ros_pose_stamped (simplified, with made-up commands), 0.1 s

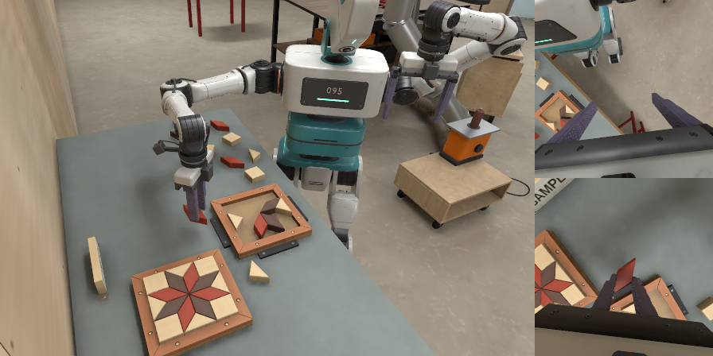R 527 -359 940, 1 -1 -100, -98 18 -1, 35. L 316 198 1172, 0 0 -100, 0 100 0, 128. Base. Camera 1266 -131 1657, -79 -5 -62, -9 99 4
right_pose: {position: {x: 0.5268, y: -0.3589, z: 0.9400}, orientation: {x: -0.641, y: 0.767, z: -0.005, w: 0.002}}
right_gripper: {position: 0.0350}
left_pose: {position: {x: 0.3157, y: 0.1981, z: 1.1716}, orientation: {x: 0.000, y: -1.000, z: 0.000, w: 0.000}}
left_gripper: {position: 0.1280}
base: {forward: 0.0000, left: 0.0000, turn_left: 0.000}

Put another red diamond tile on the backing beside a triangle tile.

right_pose: {position: {x: 0.4971, y: -0.2999, z: 0.9468}, orientation: {x: -0.763, y: 0.646, z: -0.002, w: 0.000}}
right_gripper: {position: 0.0250}
left_pose: {position: {x: 0.3157, y: 0.1982, z: 1.1716}, orientation: {x: 0.000, y: -1.000, z: 0.000, w: 0.000}}
base: {forward: -0.0001, left: 0.0000, turn_left: 0.000}
